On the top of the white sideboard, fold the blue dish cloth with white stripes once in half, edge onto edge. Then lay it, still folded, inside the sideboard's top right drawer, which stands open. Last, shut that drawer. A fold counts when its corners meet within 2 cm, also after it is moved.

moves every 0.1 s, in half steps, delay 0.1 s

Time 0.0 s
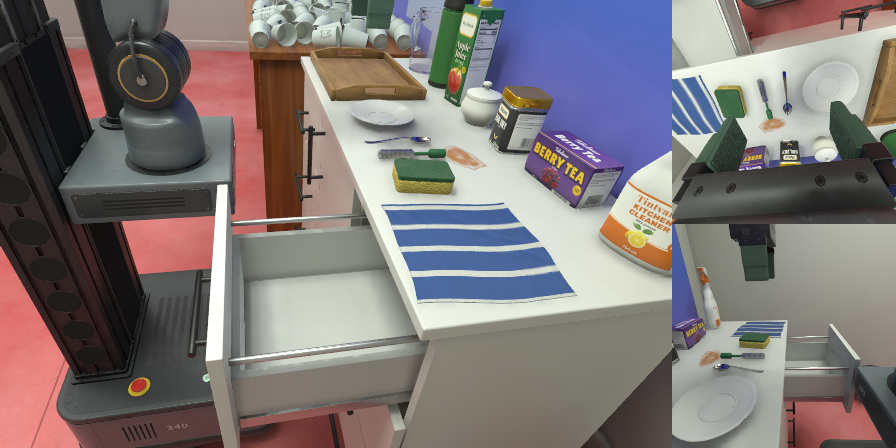C536 R517533440500600499480501598094e433477430

hold
R499502494
R498504483
R499506465
R498508445
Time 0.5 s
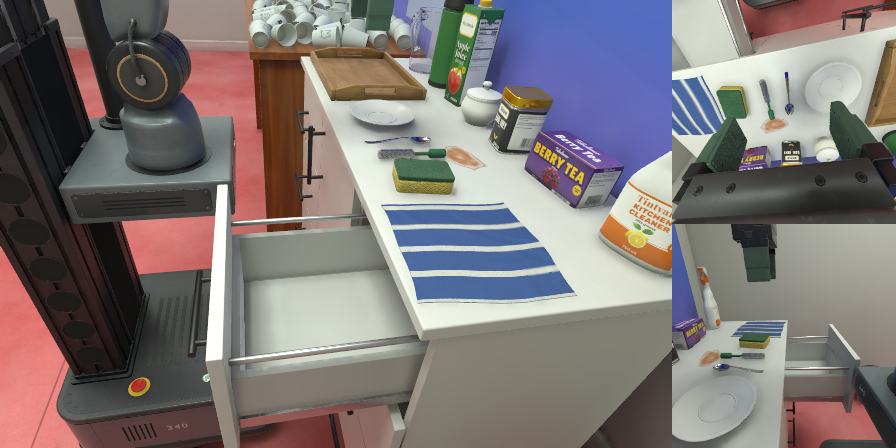C536 R517534436500600499480501598094e432477430

R497512426
R496516411
R496518402
R496518397
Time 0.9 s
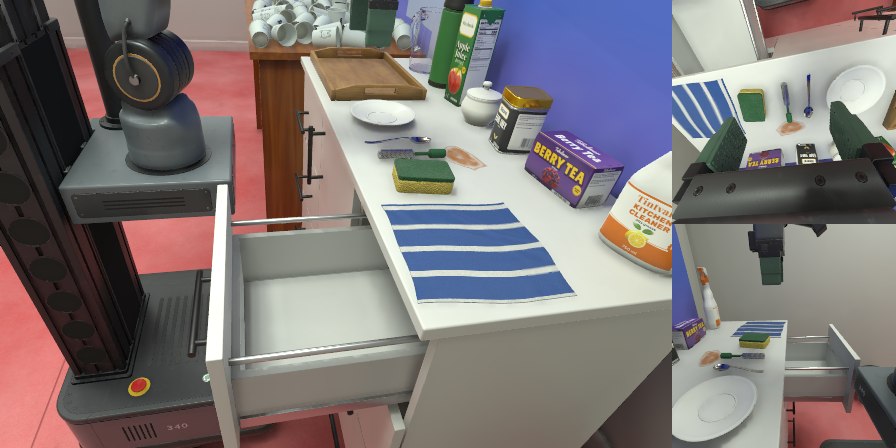C536 R516537418499600500480500598094e432477429

R496518397
R496518397
R496518397
R496518397
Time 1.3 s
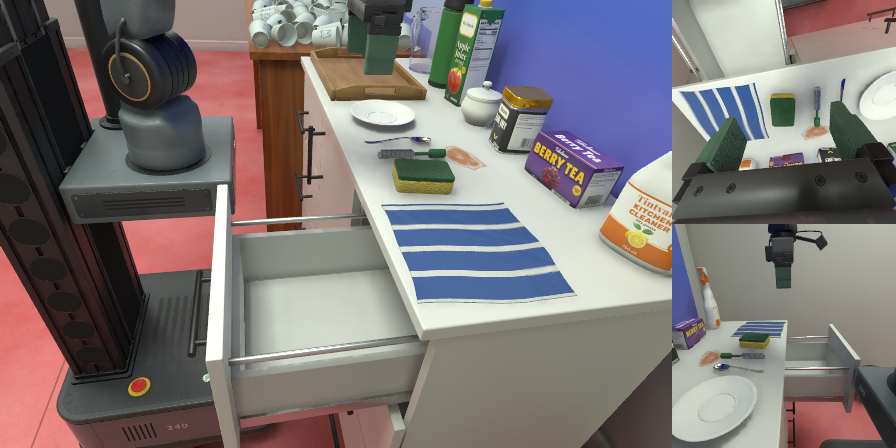C536 R515541397499600500480500598094e436477425

R496518397
R496518397
R496518397499500498500
R497518399
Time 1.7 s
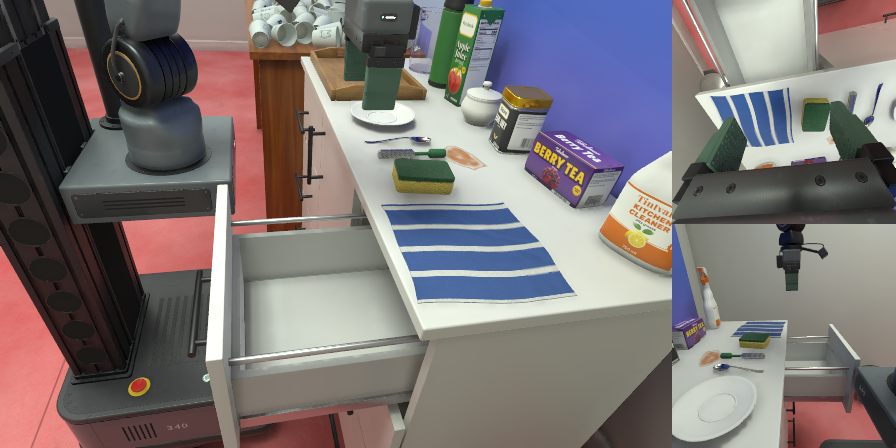C536 R513545375500600501480499598094e442479419

R497516408
R498514419
R499512438
R499508458
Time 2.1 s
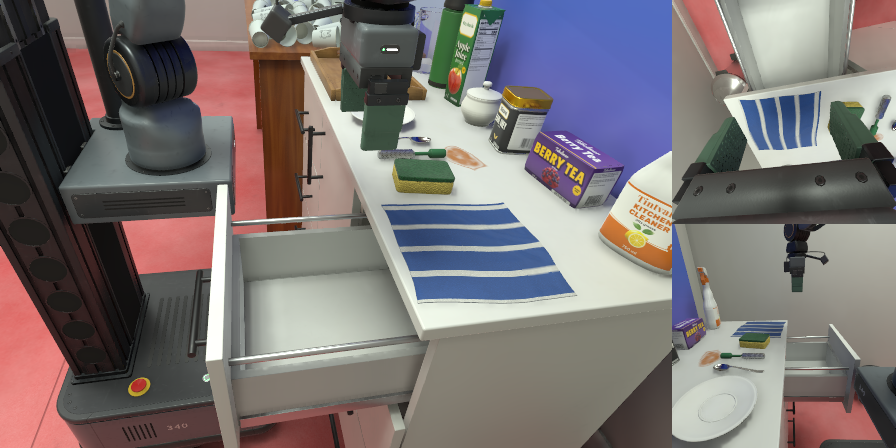C536 R512548358500600501480499598094e447482411

R500504478
hold
hold
hold
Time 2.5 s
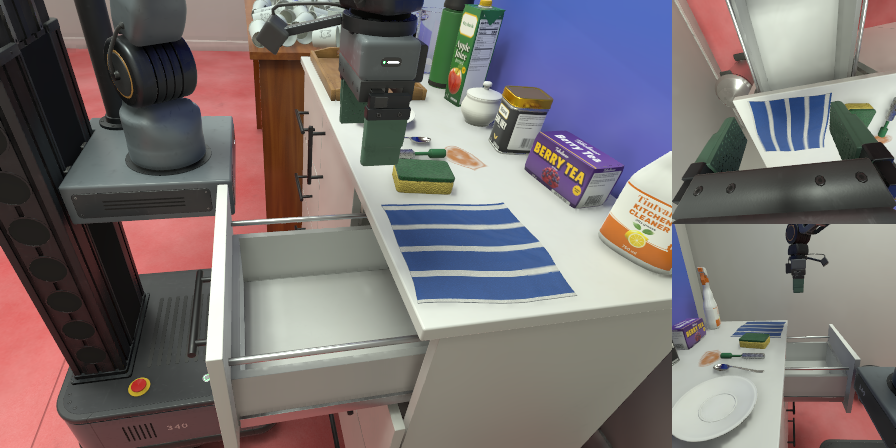C536 R512549355500600500480500598094e448483409

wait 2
R505506496
R511514490500502500492
R521528479
R530540470500504500483
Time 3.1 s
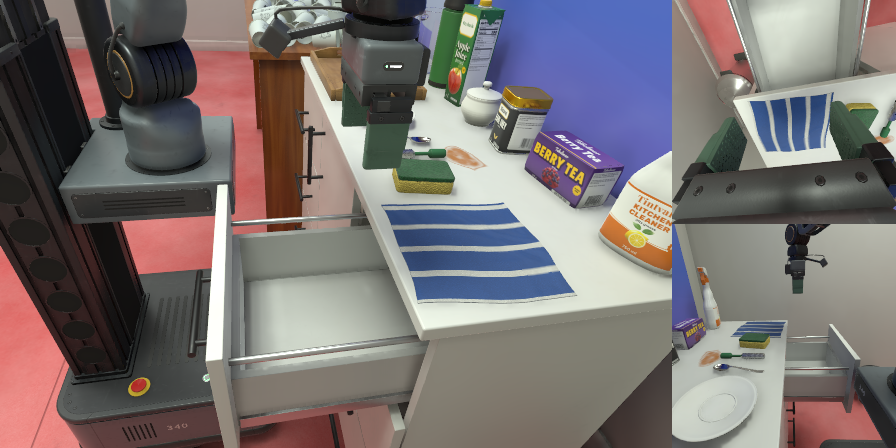C536 R514551354500600500481500598094e451484407

R540552458500504500500
R546560453500504500479
R547564450500506500500
R548562452500506500491
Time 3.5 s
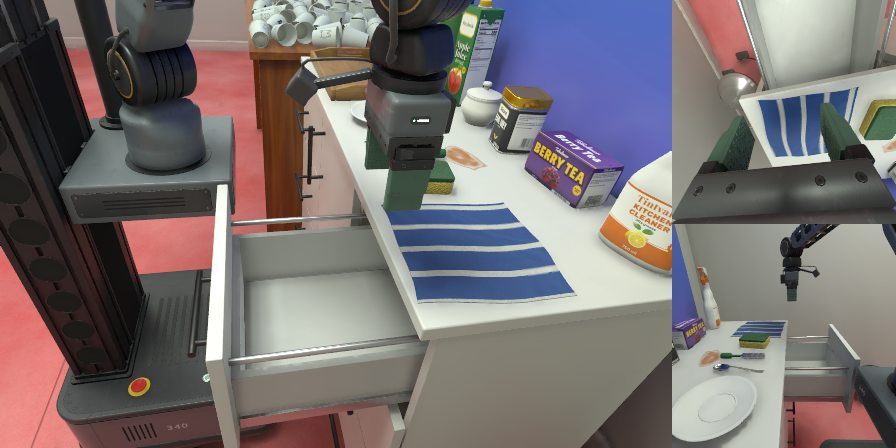C536 R522562345500600501484499599068e461493398

R543556457499504498500
R536546465497504499500
R525532474
R517520485
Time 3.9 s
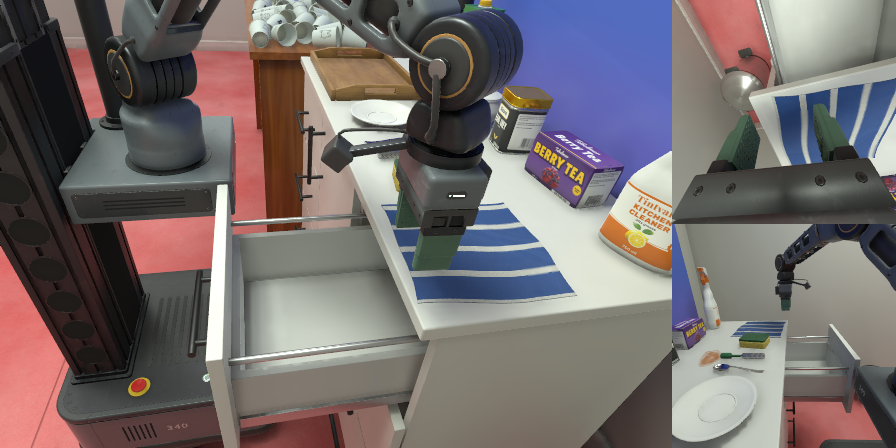C536 R530573336499600500487500599062e469503390

R507510492
R501502497500500500497
R500498500
hold
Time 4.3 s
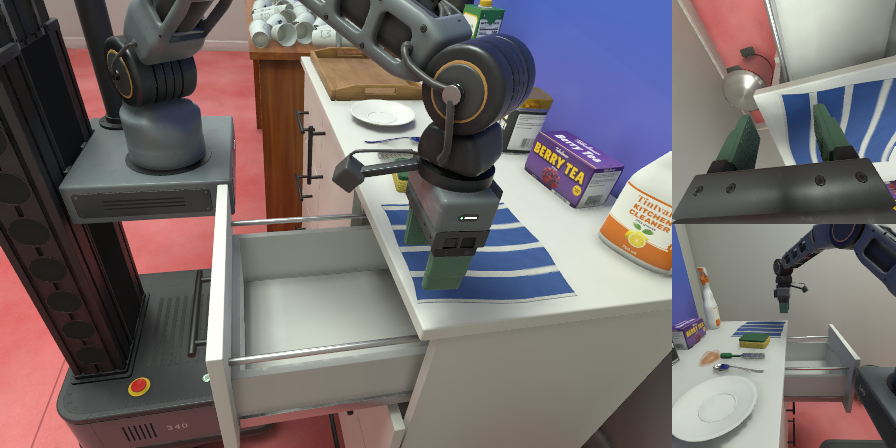C536 R532575335499600500487500599062e470505390

hold
R500500500500500500497
hold
hold
R507506501500500500497
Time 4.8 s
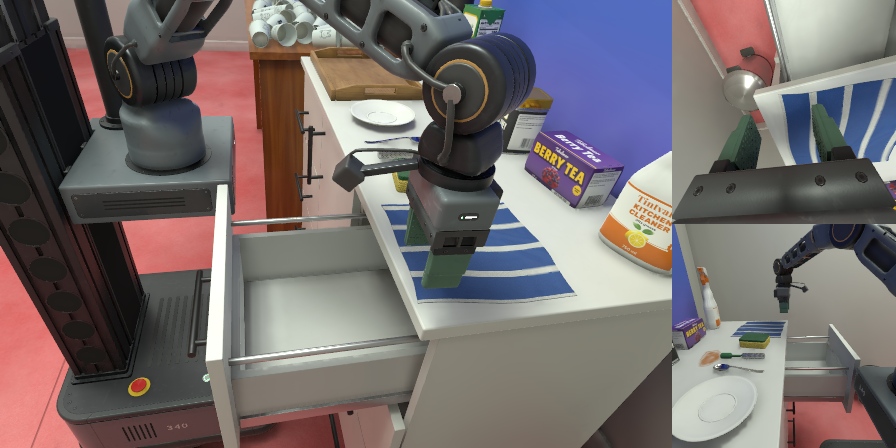C536 R532575335499600500487500599059e470505390

R514514502500500500486
R527526500
R536534500500500500488
R541538502
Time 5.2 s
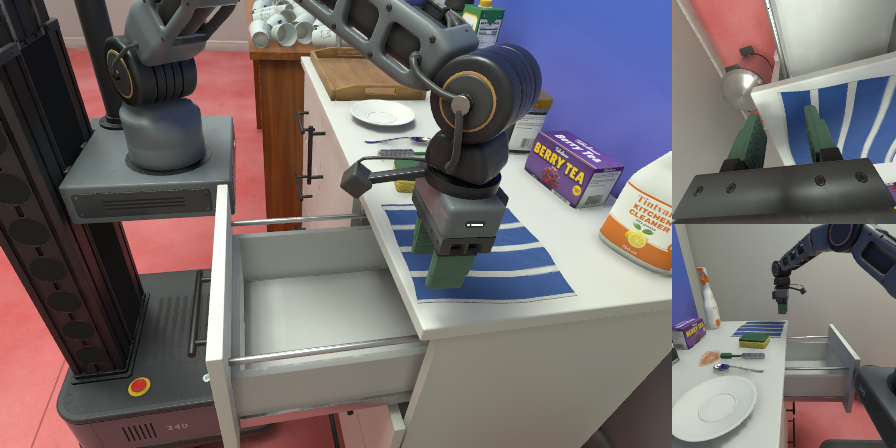C536 R536579335499600500487500599040e474510388

R538538501499500498496
R527534500
R516528501
R507522501
